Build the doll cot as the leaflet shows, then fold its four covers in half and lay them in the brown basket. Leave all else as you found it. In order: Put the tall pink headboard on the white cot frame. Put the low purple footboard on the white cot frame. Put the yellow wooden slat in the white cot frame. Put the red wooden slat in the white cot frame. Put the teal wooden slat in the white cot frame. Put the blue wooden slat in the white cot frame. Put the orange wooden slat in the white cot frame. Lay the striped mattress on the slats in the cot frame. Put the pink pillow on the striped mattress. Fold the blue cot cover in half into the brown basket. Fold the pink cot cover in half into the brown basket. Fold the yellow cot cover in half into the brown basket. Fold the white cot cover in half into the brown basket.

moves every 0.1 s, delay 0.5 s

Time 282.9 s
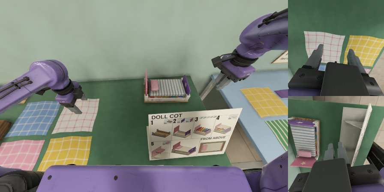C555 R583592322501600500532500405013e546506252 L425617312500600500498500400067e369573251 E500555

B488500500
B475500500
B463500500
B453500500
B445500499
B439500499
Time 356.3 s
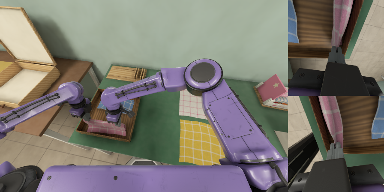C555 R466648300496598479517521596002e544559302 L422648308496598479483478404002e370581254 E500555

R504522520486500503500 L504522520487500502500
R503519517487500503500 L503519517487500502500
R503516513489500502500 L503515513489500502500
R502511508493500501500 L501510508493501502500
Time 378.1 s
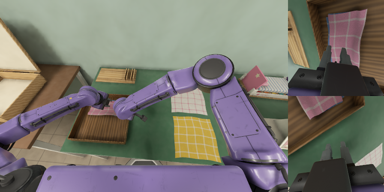C555 R488652322514591538531459586025e551556302 L445652338513592538468540414026e375592261 E500555

R498500500 L498500499500499500500
hold
hold
hold
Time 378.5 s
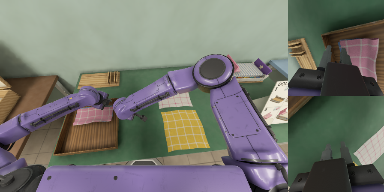C555 R488652322513591538531459586025e551556302 L445652338513592538468540414026e375592263 E500555

hold
R519500497498498500534 L519499493498498500534
R538499494495495501500e540494503 L537499486495495501500
R553499492494494501500e557492502 L552499481494494501500
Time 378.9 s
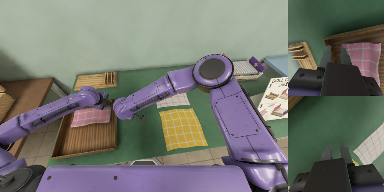C555 R488652322514591538531459586025e550556303 L445652338513592538469540414026e375592261 E500555

R558499491493493501500e561492498 L557499480493493501500
R559499491493493501500e563496494 L557499480493493501500
R557499490492493501500e564497489 L555498480493493501500
R556499490492493500500e564497484 L554498479493493501500
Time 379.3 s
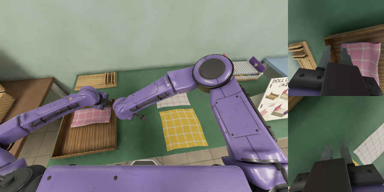C555 R489652322513592538531460586031e552555303 L446652337513592537469540413044e376592262 E500555

R557499490493493500500e563500479 L555499479493493501500
R558499491493493500500e563502474 L556499479493493501500
R558499491493493501500e562504468 L556499479493493501500
R557501491493493501500e560507463 L556500479493493501500
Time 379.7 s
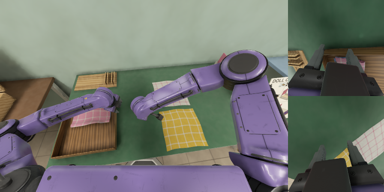C555 R507652319509594532524467591059e571553302 L463652330509595531476532408060e384599274 E500555

R557503490493493500500e556510459 L555502479493493501500
R557504490493493500500e552513455 L555504479493493501500
R557505490492493500500e549516451 L555504479493493501500
R557505490492493500500e545519447 L555504479493493500500
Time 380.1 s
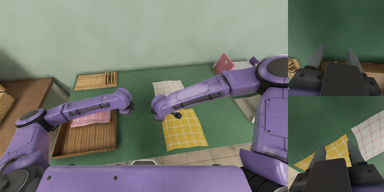C555 R527651316506597525516475595059e594552296 L483651323506597524484524404060e399603287 E500555

R558505490493494500500 L555504479493493500500
R558505491493494500500 L555503479493493500500e556501505
R558504491493493500500 L555503479493493500500e556500501
R558505491493493500500 L556504479493493500500e556501496
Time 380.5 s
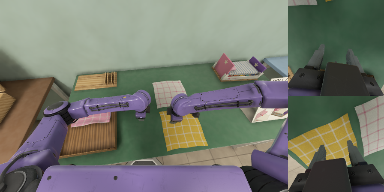C555 R547652312503599517508483598059e614556282 L502652316502599516492516402060e418604296 E500555

R555505491493493500500 L552504480494494500500e553500493
R539504493 L537503486496496500500
hold
R507500499498499499500 L505500498499499499500
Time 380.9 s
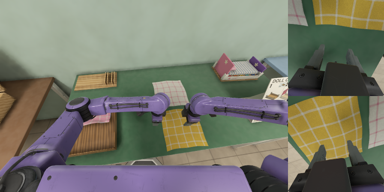C555 R566653309501600509500491600059e629563262 L521653309500600507500507400060e437603300 E500555

hold
hold
hold
R503511496500500500504 L502511496500500500504
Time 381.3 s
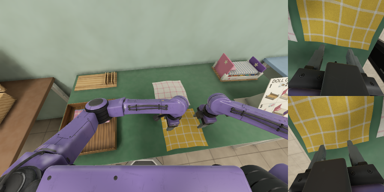C555 R584655306499600501492498600059e635574244 L538655302498600500508500400060e455604299 E500555

R504522494 L503522493e503513493
R503531494 L503531493e503517491
R502532497 L502532496e502517491
R501530499 L501530499e501515492
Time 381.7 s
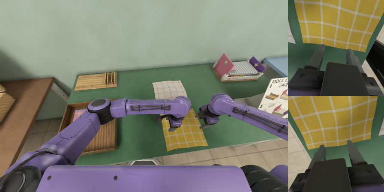C555 R586655305499600500491500600059e636574243 L540655302499600499508499400060e457604298 E500555

R500525500 L500526500e500512493
R500519500 L499519501e500509495
R499512500501500500500 L499513500e499506496
R500508500 L499508500
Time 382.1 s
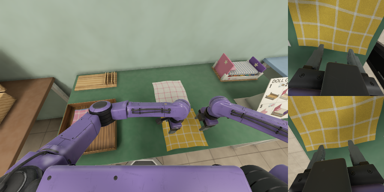C555 R587661304499600499491500600063e635575243 L541661300499600499508499400064e457607297 E500555

R500505500 L500505499
L500503500
hold
L500502500500500500497
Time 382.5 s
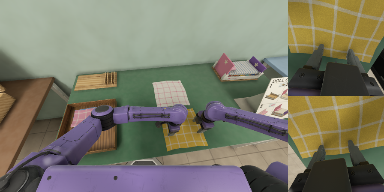C555 R587670304500600499491501600063e634572249 L541670300499600499508499400064e458611294 E500555

L500502500500500500490
L500502500499500500505
L500502500499500500509
hold
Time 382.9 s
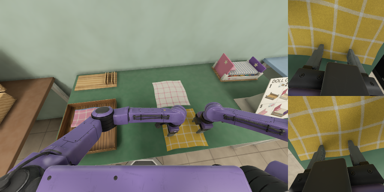C555 R587672304500600500491500600063e634572251 L541672300499600499508499400065e458612294 E500555

hold
hold
hold
R500503500500500500497 L500502501500500500497
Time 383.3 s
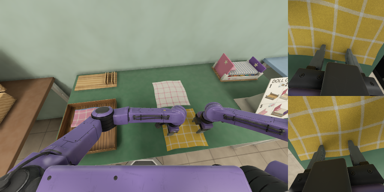C555 R587672304500600500491500600063e634572251 L541672300499600500508500400055e458612294 E500555

hold
R500503500500500500497 L500502500499500500497
hold
R500503500500500501497 L500502500499499500497
hold
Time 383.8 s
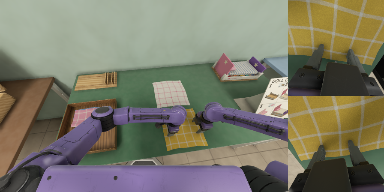C555 R587672304500600500491500600063e634572251 L541672300499600500508500400064e458612294 E500555

R500503500500500501497 L500502500500500500497
hold
R500503500500500500497 L500502500499500500497
hold
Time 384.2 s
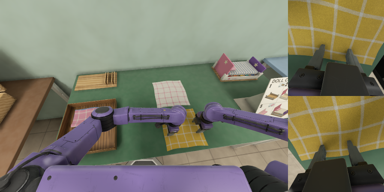C555 R587672304500600500491500600059e634572252 L541672300500600500508500400059e458612294 E500555

R500503500500500500497 L500502500499500500497
hold
R500503500500500501497 L500502499500500500497
hold
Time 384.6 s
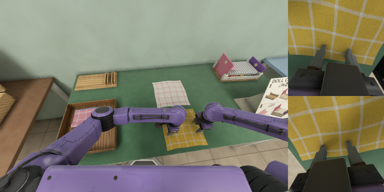C555 R587672304500600500491500600055e634572251 L541672300500600500509500400053e458612294 E500555

R500503500500500501497 L500502499499500500497
hold
R500503500500500500497 L500502500499500500497
hold
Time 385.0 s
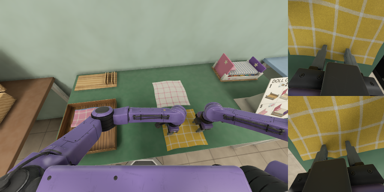C555 R587672304500600500491500600050e634572252 L541672300500600500509500400048e458612294 E500555

R501503500500500500497 L500502500500500500497
hold
R501503500500500501497 L500502500499500500497
hold
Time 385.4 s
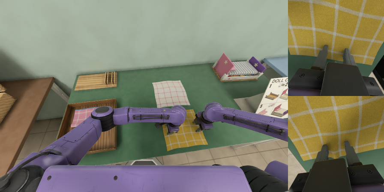C555 R587672304500600500491500600046e634572251 L541672300500600500508500400043e458612294 E500555

R500503501500500500497 L500502500499499500497
R500503501500500500500
R500503501500500500497 L500502500500500500497
hold
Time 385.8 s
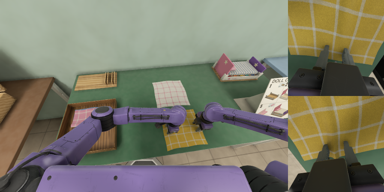C555 R587672304500600500491500600041e634572251 L541672300500600500508500400038e458612294 E500555

R501503500500500501497 L500502500499500500497
hold
R501503500500500500497 L500502500499500500497
R501503500500500500500
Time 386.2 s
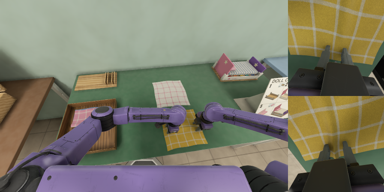C555 R587672304500600500491500600036e634572252 L541672300500600499509500400032e458612294 E500555

R500503500500500500497 L500502500500500500497
hold
R500503500500500500497 L501502500500500500497
hold
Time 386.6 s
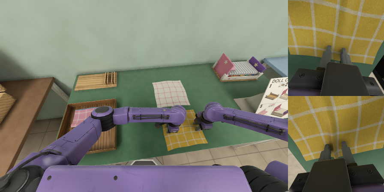C555 R587672304500600500491500600032e634572251 L541672300500600499509499400027e458612294 E500555

R500503500500500501497 L500502500499500500497
hold
R501503500500500501497 L500502500499499500497
hold
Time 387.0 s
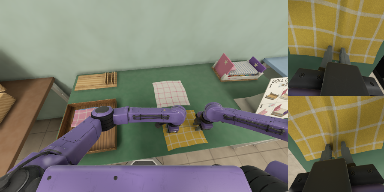C555 R587672304500600500491500600028e634572251 L541672300500600500508500400022e458612294 E500555

R501503501500500500497 L500502500500500500497
hold
R500503501500500500497 L501502500500500500497
hold
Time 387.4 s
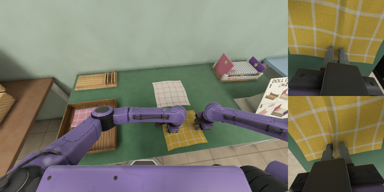C555 R587672304500600500491500600023e634572251 L541672300500600499508499400017e458612294 E500555

R500503500500500500497 L500502500499500500497
hold
R501503500500500501497
hold
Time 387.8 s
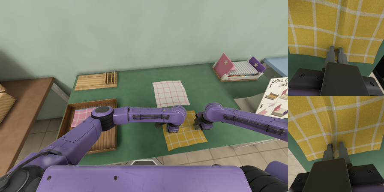C555 R587672304500600500491500600018e634572251 L541672300500600500508500400012e458611294 E500555

R501503500500500500497
hold
R500503501500500500497
hold
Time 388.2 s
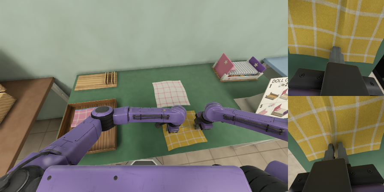C555 R587672304500600500491500600014e634572252 L541672300500600499508499400000e458611294 E500555

hold
hold
L500495500e500501500
L500489500e500499501
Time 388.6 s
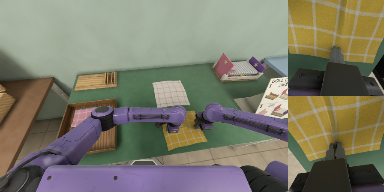C555 R587672304500600500491500600008e634572251 L541672300500600499508499400000e458611294 E500555

L501489501
hold
hold
L500500501
hold
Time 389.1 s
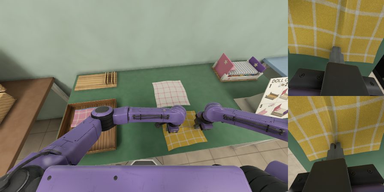C555 R587672304500600500491500600003e634572251 L541672300500600499508499400000e458612294 E500555

hold
L500500501
hold
L501500502
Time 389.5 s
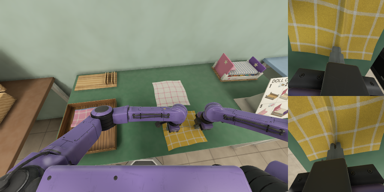C555 R587672304500600500492500600003e634572251 L541669300500600499508499400000e457611295 E500555

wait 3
L500500499501500500540
L500500497501500500540
L500501497501500500540
L500501498501500501534
L500503500
L501505501500500500500
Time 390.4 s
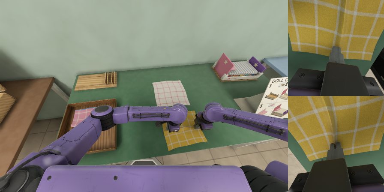C555 R587672304500600500492500600003e634572251 L541669300500600499508499400000e458611295 E500555

L500508501
L500509501
L500509501
L500507501
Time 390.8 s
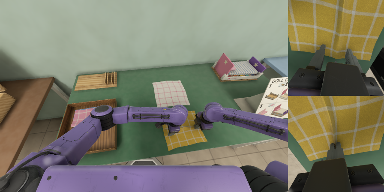C555 R587672304500600500492500600003e634572252 L541669299500600500508500400067e458611295 E500555

hold
hold
hold
L500503501500500500497
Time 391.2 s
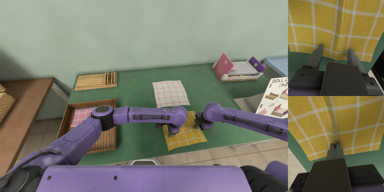C555 R587672304500600500491500600003e634572251 L541671299499600501508501400066e458611295 E500555

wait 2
L500503501500500500497
hold
L500503501500500500497
hold
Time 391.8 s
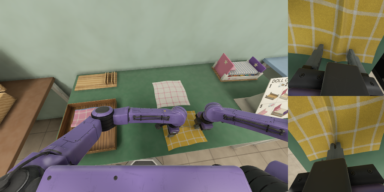C555 R587672304500600500491500600003e634572252 L541672299500600500508500400066e458612294 E500555

L500503502500500500497
hold
L500503502500499500497
hold
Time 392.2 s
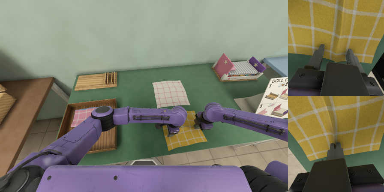C555 R587672304500600500491500600003e634572252 L541672299500600500508500400061e458612294 E500555

L500503501500500500497
hold
L500503501500500500497
hold
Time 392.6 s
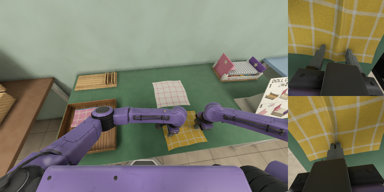C555 R587672304500600500491500600003e634572252 L541672299500600500508500400056e458612294 E500555

L500503502500500500497
hold
L500503502500500500497
hold
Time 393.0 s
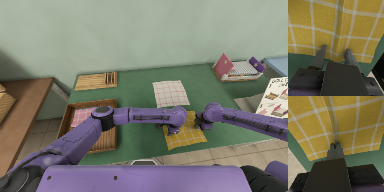C555 R587672304500600500491500600003e634572252 L541672299500600500508500400051e458612295 E500555

L500503501500500500497
hold
L500503501500500500497
hold
